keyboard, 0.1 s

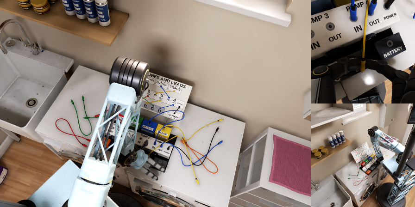R 9 1355 375, 40 90 20, 66 -13 -74, 8, tips 0 -17 158, 30 125 157, 0 15 161, -30 125 157. Base. Camera 1401, 4 88 48, 100 -5 0

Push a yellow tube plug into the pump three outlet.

> x3 thumb 0 1 -2 index 0 -1 1 middle 0 -2 -3 ring 0 -1 1
